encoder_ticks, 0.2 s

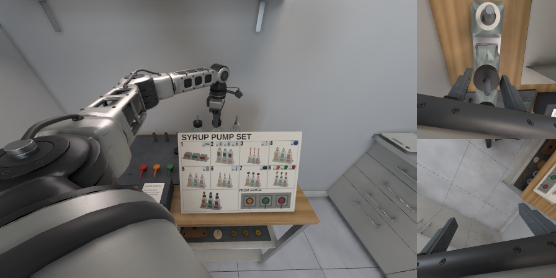R joints -18 131 40 103 -49 94 -145, 371 -284 432, 0 0 -100, 0 100 0, 110. L joints 85 55 -84 66 87 -90 131, 524 419 193, 0 0 -100, -87 -50 0, 50. Torso joints 481. Base. Head 44 40. Camera 101 60 544, 55 54 -64, 70 -71 0
1842,3543,2501,3215,1496,3122,403,110,3016,2673,1092,2800,3034,1019,3534,50,481,0,0,2048,2554,2498

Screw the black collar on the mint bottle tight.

1842,3543,2501,3215,1496,3122,403,110,3016,2673,1092,2800,3034,1019,3534,38,480,0,0,2048,2552,2498
